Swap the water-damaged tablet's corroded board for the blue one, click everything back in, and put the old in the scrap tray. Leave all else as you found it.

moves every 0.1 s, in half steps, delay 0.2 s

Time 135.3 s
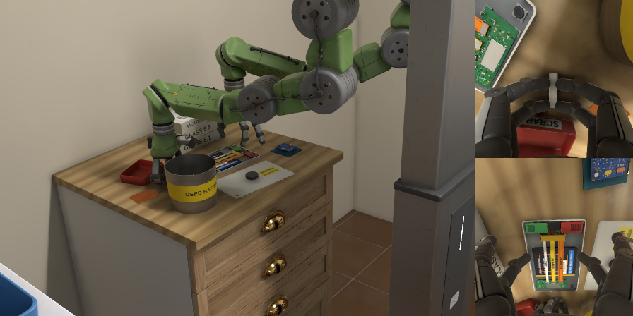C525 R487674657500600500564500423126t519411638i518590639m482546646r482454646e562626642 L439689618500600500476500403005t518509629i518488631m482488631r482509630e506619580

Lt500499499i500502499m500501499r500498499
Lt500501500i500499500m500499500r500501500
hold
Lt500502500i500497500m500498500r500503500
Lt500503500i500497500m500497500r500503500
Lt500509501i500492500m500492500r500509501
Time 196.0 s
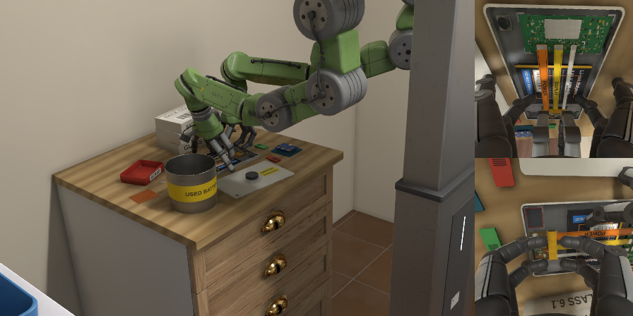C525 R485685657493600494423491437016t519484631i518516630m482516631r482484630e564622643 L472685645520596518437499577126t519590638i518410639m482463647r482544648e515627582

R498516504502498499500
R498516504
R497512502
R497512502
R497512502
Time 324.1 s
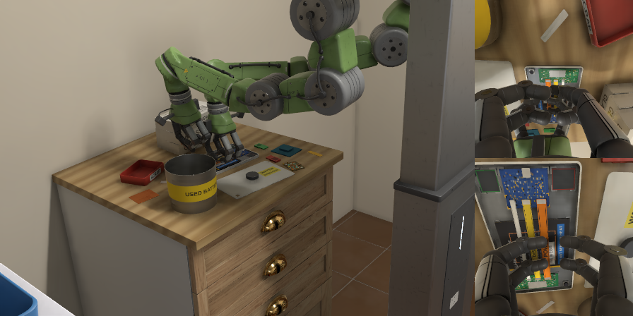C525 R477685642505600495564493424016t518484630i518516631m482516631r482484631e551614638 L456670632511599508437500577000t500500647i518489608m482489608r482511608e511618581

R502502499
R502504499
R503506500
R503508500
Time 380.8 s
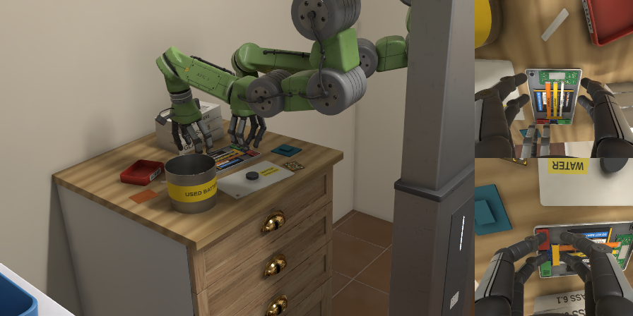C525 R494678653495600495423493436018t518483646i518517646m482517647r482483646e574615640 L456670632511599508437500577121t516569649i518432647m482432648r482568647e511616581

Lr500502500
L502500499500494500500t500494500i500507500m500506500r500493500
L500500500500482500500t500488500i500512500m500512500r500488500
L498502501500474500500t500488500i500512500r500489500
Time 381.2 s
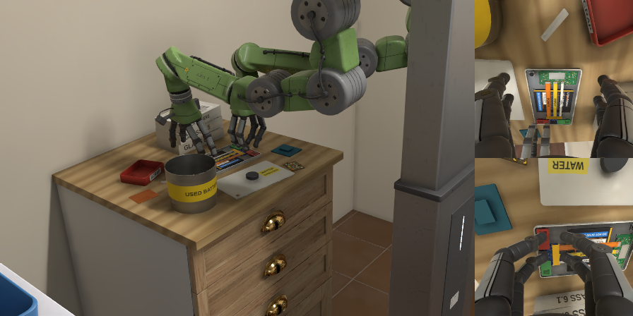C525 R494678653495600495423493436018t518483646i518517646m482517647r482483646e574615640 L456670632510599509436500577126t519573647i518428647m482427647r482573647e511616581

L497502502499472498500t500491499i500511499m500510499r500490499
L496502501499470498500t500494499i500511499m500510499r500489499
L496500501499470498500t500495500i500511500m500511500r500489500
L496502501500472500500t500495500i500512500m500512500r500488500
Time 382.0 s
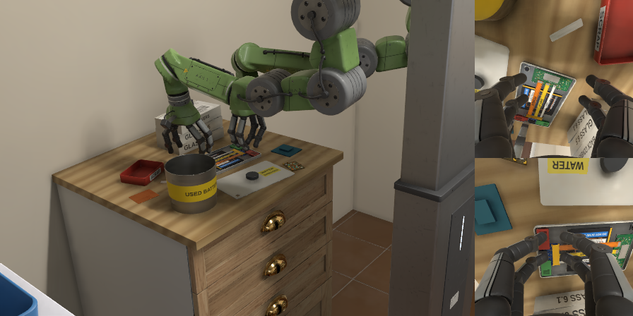C525 R494678653495600495423493436018t518483646i518517646m482517647r482483646e574615640 L454672633508599511412502547080t518553647i518457645m482454646r482544645e511616581

L496502501499472498500t500491495i500511491m500511489r500489490
L497502502499472498500t500491491i500510496m500510494r500489495
L498502501499472498500t500490488i500509499m500510498r500490498
L497502500500472500500t500488488i500511499m500512499r500489499
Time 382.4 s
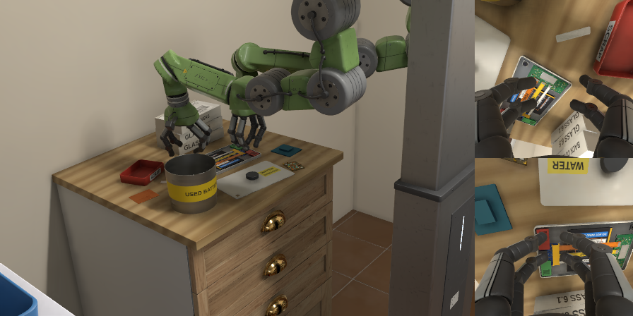C525 R494678653495600495423493436018t518483646i518517646m482517647r482483646e574615640 L452672633507599512404504528054t518542644i518471631m482470632r482530632e510615581

L496502498500472500500t500490493i500505500m500507500r500494500
L497502500499470498500t500492496i500505500m500505500r500495500
L497502500499470498500t500494499i500503500m500504500r500496500
L496504498499472498500t500495500m500503500
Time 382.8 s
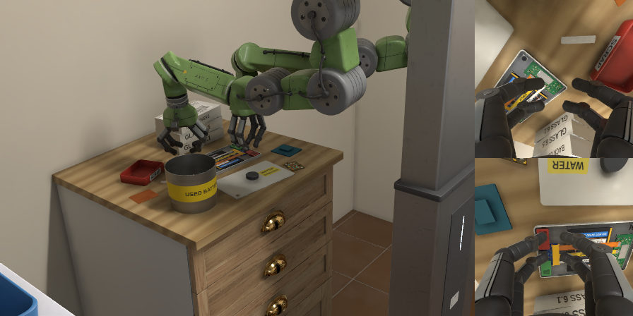C525 R494678653495600495423493436018t518483646i518517646m482517647r482483646e574615640 L451673633506599513400505508032t518528631i518481631m482481631r482520631e511615581

L496506495499472498500t500492500
L496504495499472498500
L496504495500472500500t500494500
L496504495500472500500t500499499i500504499m500504499r500496499
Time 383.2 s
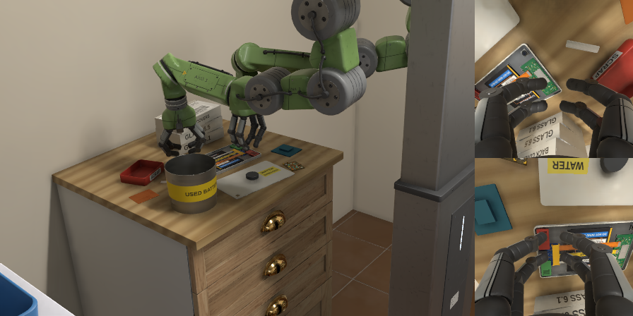C525 R494678653495600495423493436018t518483646i518517646m482517647r482483646e574615640 L450674633505599513401506487021t518521631i518483631m482484631r482516631e510614581

L496504495497470500500t500494496i500513494m500512494r500488494
L495504494497470500500t500499499i500503499m500503499r500498499
L495506494497472500500t500499501i500497501m500497501r500503501
L497506492497472500500r500507503
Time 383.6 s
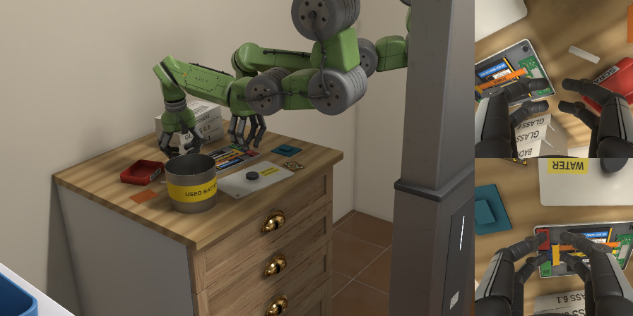C525 R494678653494600495423493436018t518483646i518517646m482517647r482483646e574615640 L448675632502599512406506466009t518515629i518490628m482490628r482510628e511614580

L497506492496472498500
L496506491496472498500
L496506491497472500500
L494508489497472500500
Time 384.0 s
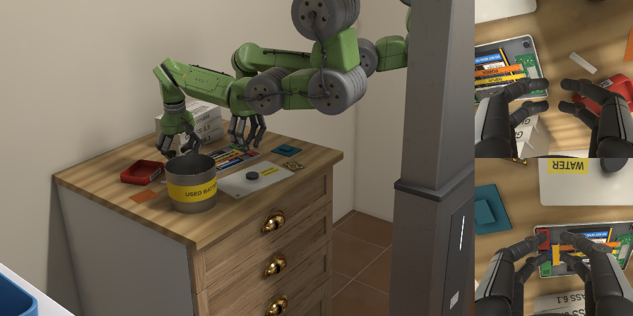C525 R494678653495600495423493436018t518483646i518517646m482517647r482483646e574615640 L447677630501599510415506448015t518516631i518485630m482485630r482515630e510614580

L496508488497470500500
L494506489499470498500
L496508488499472498500
L496508488497472500500
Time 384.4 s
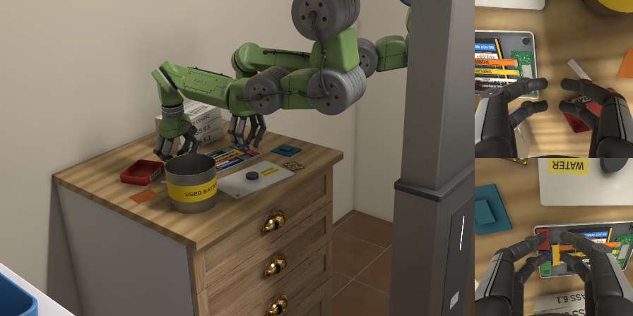C525 R494678653495600495423493436018t518483646i518517646m482517647r482483646e574615640 L445679628500600509430506429016t518516631i518484630m482484630r482516630e510614580

L496508488496472498500
L495508486496472498500
L495508486497472500500
L495510486497472500500
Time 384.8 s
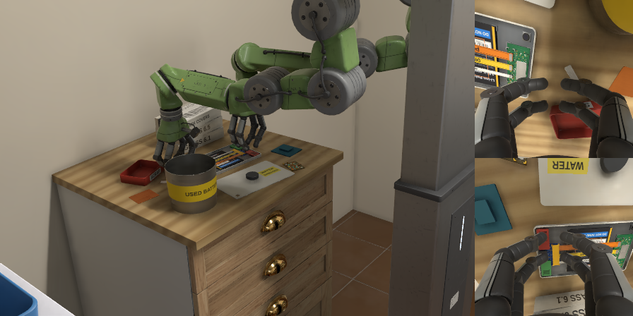C525 R494678653495600495423493436018t518483646i518517646m482517647r482483646e574615640 L444681625500600506445505417016t518516631i518484630m482484630r482516630e509614580

L495508486497472500500
L495508486497470500500
L495508486497470500500
L495508486496472498500
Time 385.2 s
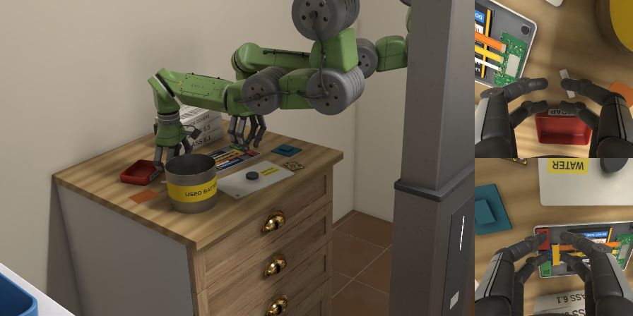C525 R494678653495600495423493436018t518483646i518517646m482517647r482483646e574615640 L442683622499600504464504407016t518516631i518484630m482484630r482516630e508614579

L495508486496472498500
L495508486497472500500
L495508486497472500500
L497504490497478500500
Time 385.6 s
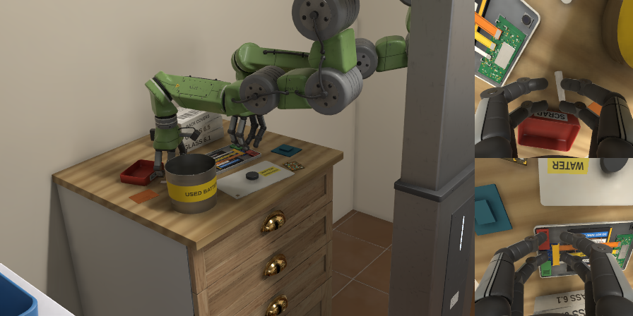C525 R494678653495600495423493436018t518483646i518517646m482517647r482483646e574615640 L440685620500600502483502401016t518516631i518484630m482484630r482516630e507613580

hold
L503500498500496500500
hold
hold
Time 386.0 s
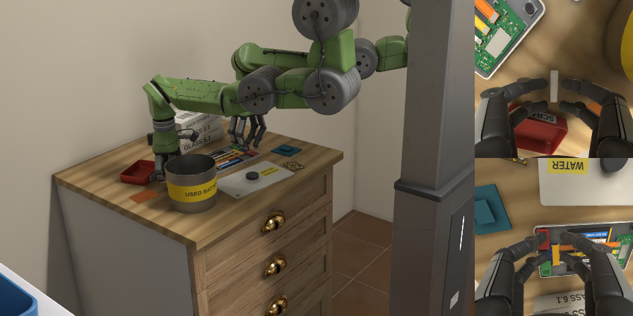C525 R494678653495600495423493436018t518483646i518517646m482517647r482483646e574615640 L440686618500600500493500400016t518516631i518484630m482484630r482516630e506613580

L503506500
L503514500
L503516500498500501500
L503510500
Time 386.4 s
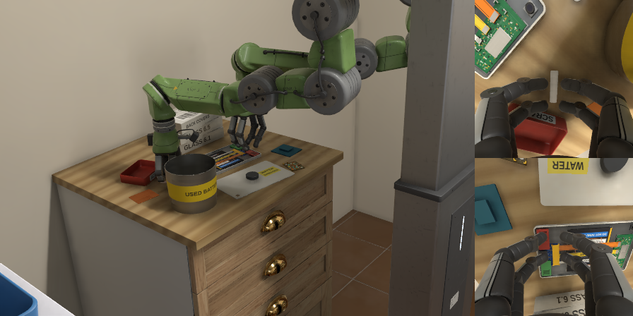C525 R494678653495600495423493436018t518483646i518517646m482517647r482483646e574615640 L440687618500600501494501400016t518516631i518484630m482484630r482516630e506614580

L503506500
L503504500
L502506499
L502506499
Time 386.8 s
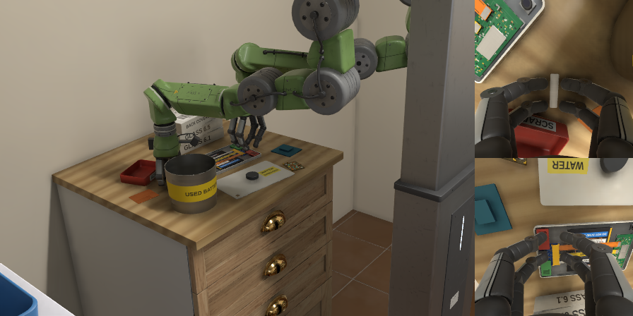C525 R494678653495600495423493436018t518483646i518517646m482517647r482483646e574615640 L440690618500600500494500400015t518516630i518484630m482484630r482516630e506614580

hold
hold
Lt500497501i500502501m500502501r500498501
L504506499t500495501i500504501m500504501r500496501
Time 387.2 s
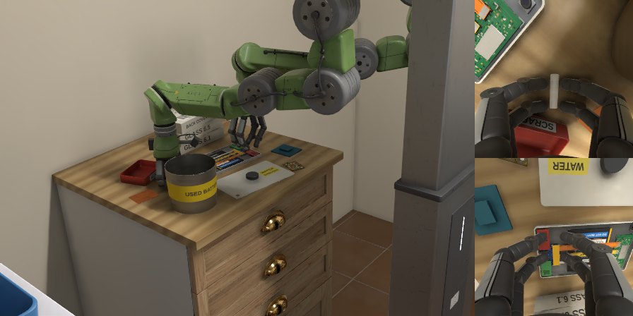C525 R495678653494600495423493436018t518483646i518517646m482517647r482483646e573615640 L440690618499600500494500400015t518515630i518485630m482485630r482515630e506614580

hold
Lt500496500i500505500m500505500r500495500
Lt500497500i500505500m500505500r500495500
Lt500502500i500500501m500505500r500495500
L503508498t500501499i500502499m500502499r500498499
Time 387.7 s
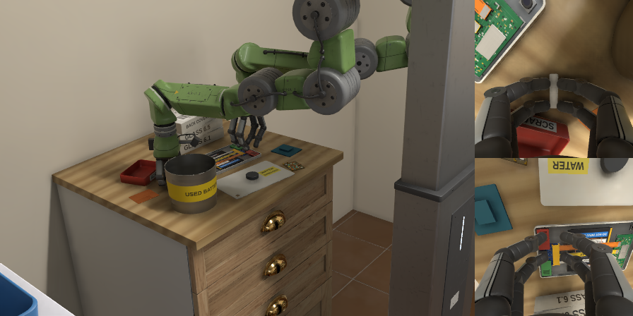C525 R494678653494600495423493436018t518483646i518517646m482517647r482483646e573615640 L440690619499600500494500400007t518511630i518488630m482488631r482511631e506614580

Lt500498498i500505497m500505497r500495497
hold
hold
L503506498
L503500498
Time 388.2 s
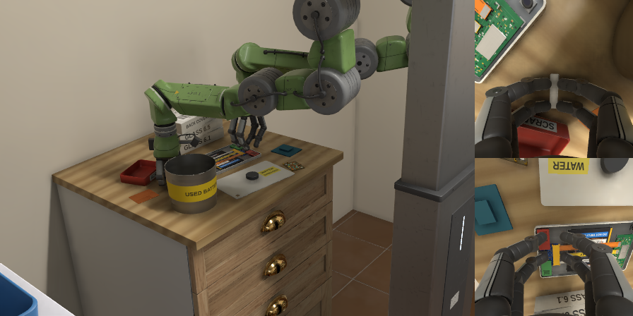C525 R495678653494600495423493436018t518483646i518517646m482517647r482483646e573615640 L440690619499600500494500400006t518511630i518489630m482489631r482511630e506615580

L503492498
L503482498
L504476499500502500500
L511480504500512500500
L520486513500526500500
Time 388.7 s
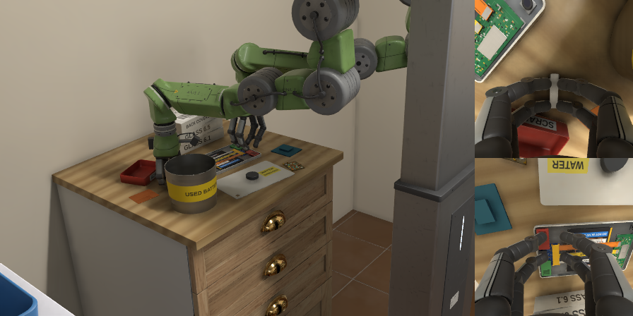C525 R494678653495600495423493436018t518483646i518517646m482517647r482483646e574615640 L440687618500600500494500400006t518511630i518489630m482489631r482511631e506614580

L532490526500534500500
L540494537500538500500
L543498538500538500500
L541500534500538500500
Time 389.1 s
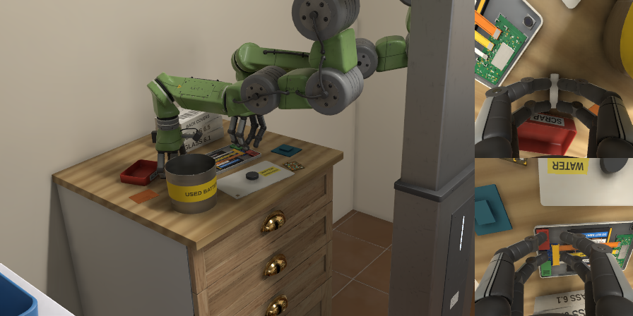C525 R494678653495600495423493436018t518483646i518517646m482517647r482483646e574615640 L444685622500600500476500403006t518511630i518489630m482489631r482511631e509614580

L540500533500540500500
L538498531500540500500
L538498531502538499500
L537498532502538499500
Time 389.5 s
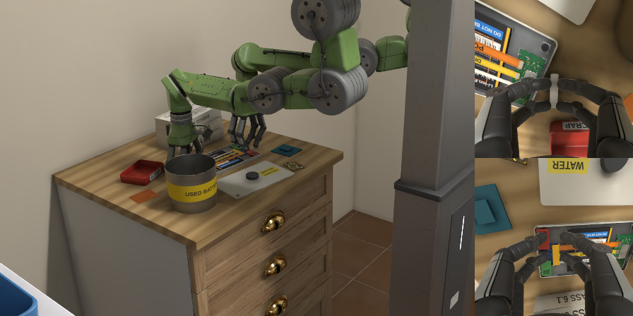C525 R494678653495600495423493436018t518483646i518517646m482517647r482483646e574615640 L453686630499600500446500416006t518511630i518489630m482489631r482511631e513615582

L537498532500538500500
L537498530500536500500
L524498519500524500500
hold
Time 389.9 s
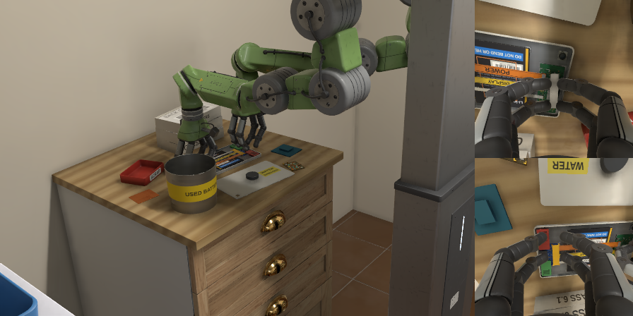C525 R494678653495600495423493436018t518483646i518517646m482517647r482483646e574615640 L460685637500600500426500433006t518511630i518489630m482489631r482511631e516615583

hold
hold
hold
hold
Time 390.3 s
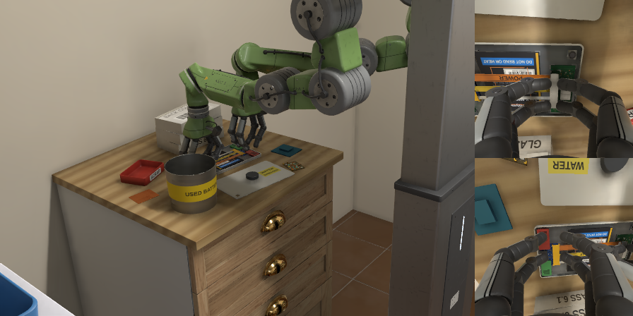C525 R494678653494600495423493436018t518483646i518517646m482517647r482483646e574615640 L461685638500600500423500436006t518511630i518489630m482489631r482511631e516616583

L502500496
hold
hold
hold
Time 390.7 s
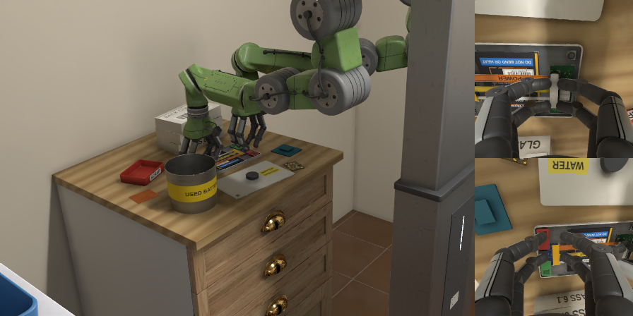C525 R494678653494600495423493436018t518483646i518517646m482517647r482483646e574615640 L461686637500600500423500436006t518511630i518489630m482489631r482511631e516616583

hold
L502502499
L502504499500498500500
L502504499
L502504499
L502506499
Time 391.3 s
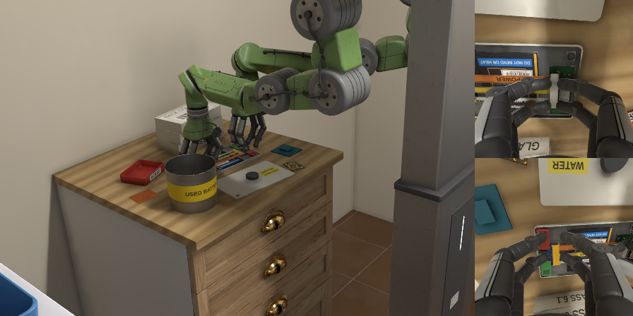C525 R494678653494600495423493436018t518483646i518517646m482517647r482483646e574615640 L461687637500600500424500435006t518511630i518489630m482489631r482511631e516616583

L503506500
L503504500
L503502500
hold
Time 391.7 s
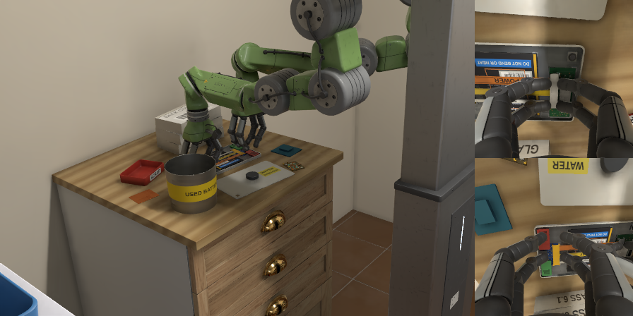C525 R494678653494600495423493436018t518483646i518517646m482517647r482483646e574615640 L461688637500600500424500435006t518511630i518489630m482489631r482511631e516616583

hold
Lt500499499i500502499m500502499r500497499
Lt500500501i500501500m500501500r500499500
Lt500501500i500499500m500499500r500501500
Lt500502500i500498500m500498500r500502500
Lt500503500i500497500m500497500r500503500
Lt500503500i500496500m500496500r500504500
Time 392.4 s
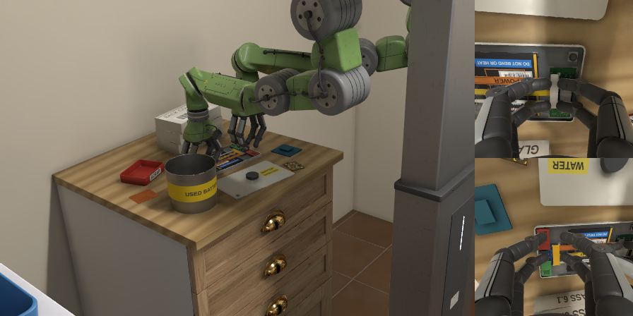C525 R494678653495600495423493436018t518483646i518517646m482517647r482483646e573615640 L461688637500600500424500435008t518512630i518488630m482489631r482512631e516617583

Li500497500m500496500
hold
Lm500499500
hold
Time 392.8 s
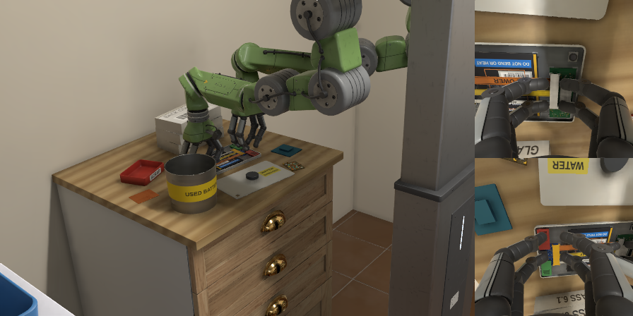C525 R494678653494600495423493436018t518483646i518517646m482517647r482483646e574615640 L461688637500600500424500435014t518515630i518485630m482484630r482516631e516617583

L502496499
L502492499
L502488499
L504486499
L510488503502500496500
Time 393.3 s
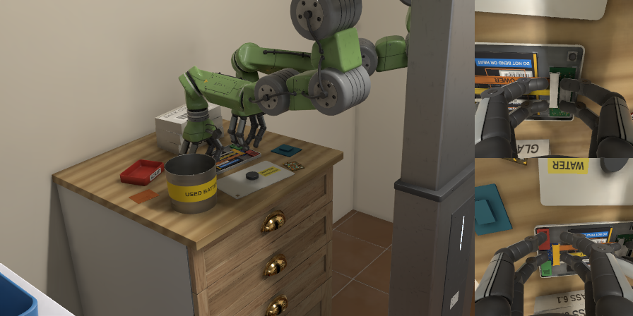C525 R494678653495600495423493436018t518483646i518517646m482517647r482483646e574615640 L461687637500600500424500435014t518515630i518485630m482485630r482516631e516616583

L514492509509500488500
L513494510510500487500
L509496506
hold
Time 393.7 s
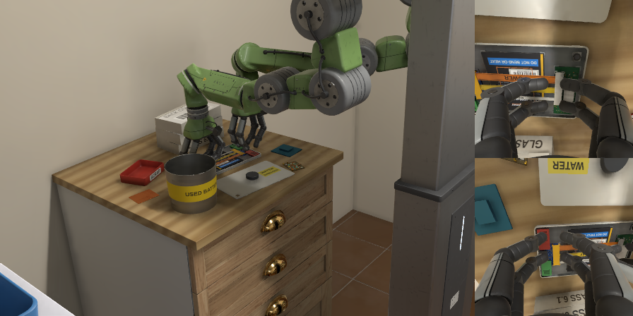C525 R494678653494600495423493436018t518483646i518517646m482517647r482483646e574615640 L463685639506600505424507435014t518515630i518485630m482485630r482516631e516615583

hold
hold
L502504499
L502510499502502499500
L502510499
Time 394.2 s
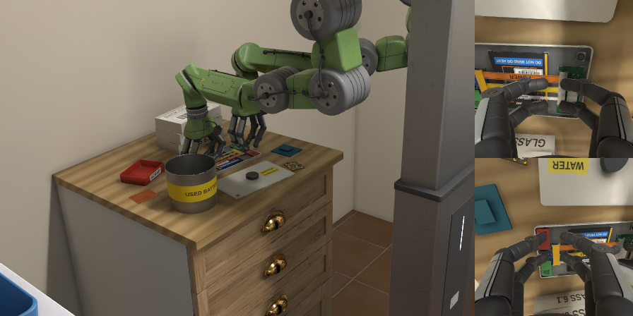C525 R494678653494600495423493436018t518483646i518517646m482517647r482483646e574615640 L464685639507600505424508435014t518515630i518485630m482485630r482516631e515615583

L502506499
L502506499
L502506499
hold
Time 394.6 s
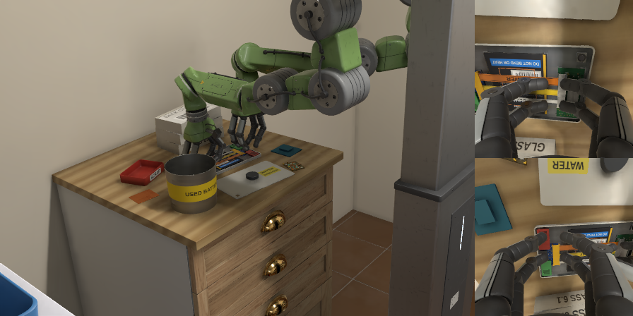C525 R494678653494600495423493436018t518483646i518517646m482517647r482483646e574615640 L463687639507600506424509436014t518515630i518485630m482485630r482515630e515616583

L503504500500498500500t500501501
L503506500
L503510500
L503512500t500502502
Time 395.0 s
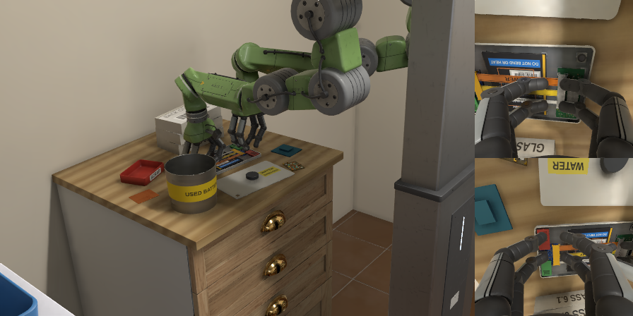C525 R494678653494600495423493436018t518483646i518517646m482517647r482483646e573615640 L463688639507600506424509435014t518515629i518485630m482485630r482515629e515616583

L504514499r500501502
L504518499500500500500t500502503
L504520499r500502503
Lt500503504
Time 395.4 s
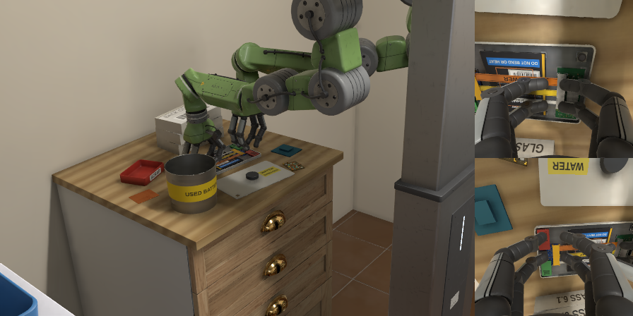C525 R495678653494600495423493436018t518483646i518517646m482517647r482483646e573615640 L463688639506600506424509436013t518514628i518485630m482485630r482514629e515616583

Lt500504505r500504504
L507510500t500505505
L507500500t500505506r500505505
L504492499t500505505
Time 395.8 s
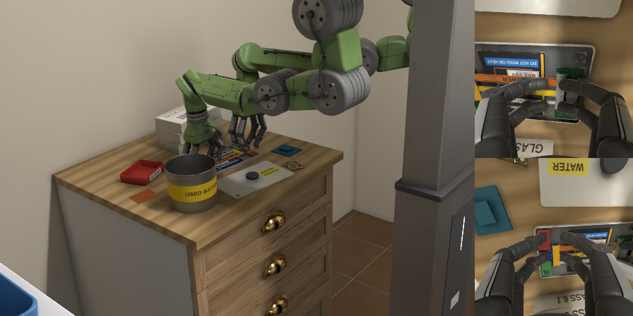C525 R495678653494600495423493436018t518483646i518517646m482517647r482483646e573615640 L463688639506600506424508435013t518514629i518485630m482485630r482514629e515616583

L503484498t500504504
L503474498r500503502
L503470498t500499499r500499499
L503478498t500497497r500498497
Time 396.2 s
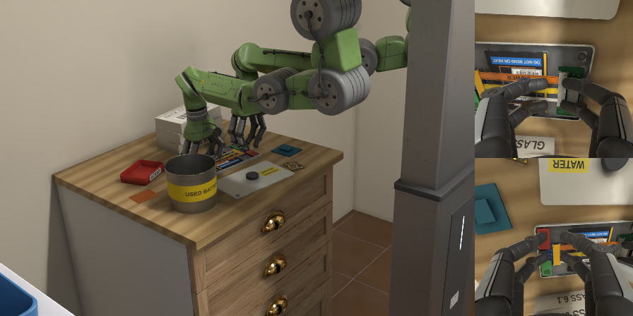C525 R494678653495600495423493436018t518483646i518517646m482517647r482483646e573615640 L463684639507600506424509436018t518519634i518485630m482485630r482518633e516615583

hold
hold
L501500502
R506498501 L501492502t500503499i500497500m500497500r500503500
